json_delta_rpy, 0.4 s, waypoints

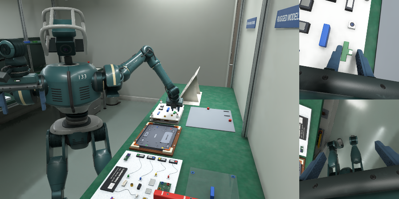R 392 -141 344, 0 0 -100, 0 -100 0, 110. L -97 673 64, -49 33 -81, 56 83 0, 32. Base. Camera 1188 72 616, -90 28 -32, 30 95 0

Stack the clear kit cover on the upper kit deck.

{"right": {"position": {"x": 0.2, "y": 0.0, "z": -0.1}}, "left": {"position": {"x": 152.2, "y": -36.2, "z": 4.3}, "rotation": {"roll": -7.8, "pitch": -4.2, "yaw": -18.5}, "grip": 0.58}}
